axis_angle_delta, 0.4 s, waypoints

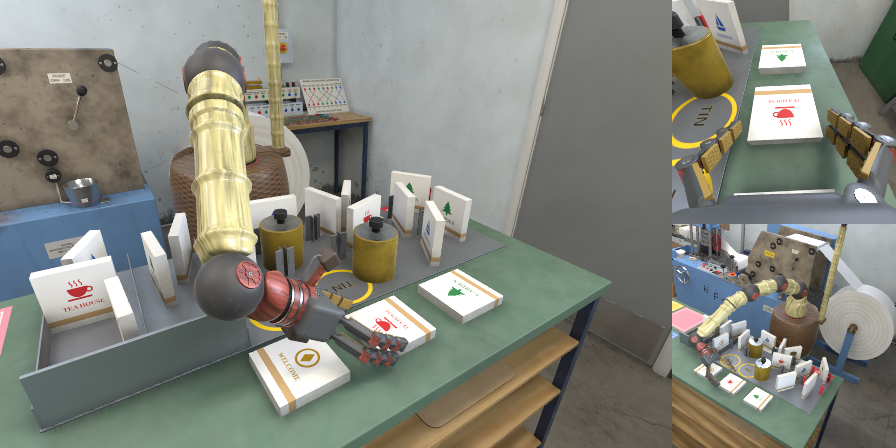R 794 -11 29, 0 81 -59, 100 0 1, 128. Base. Camera 1180 -327 456, -76 48 -43, 53 85 1

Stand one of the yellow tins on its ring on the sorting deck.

position: -0.3 -0.1 0.7; rotation: -0.50 -0.87 -0.01 0.6; gripper: 13.2
